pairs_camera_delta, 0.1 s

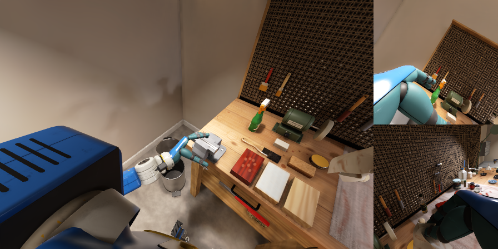R 538 80 345, 24 -7 97, 95 22 -22, 0, tips 17 36 125, 22 51 126, 8 51 125. L 72 93 527, 99 16 5, -11 85 -52, 96, tips 15 12 123, 21 -106 124, 4 -106 125. Base. Head 29 46. Camera 1578, 0 -70 -72

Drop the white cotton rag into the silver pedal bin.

R: position x=-1 y=+0 z=+0 rotation rx=+0.0 ry=+0.0 rz=-0.1 grip=-1 thumb thumb_x=+3 thumb_y=+36 thumb_z=-17 index index_x=-3 index_y=-23 index_z=-12 middle middle_x=-3 middle_y=-12 middle_z=-7 | L: position x=-1 y=+0 z=+0 rotation rx=+0.0 ry=+0.1 rz=-0.1 | base forward=+5 left=+65 turn_left=+1.2 | head pan=-0.2 tilt=+0.0
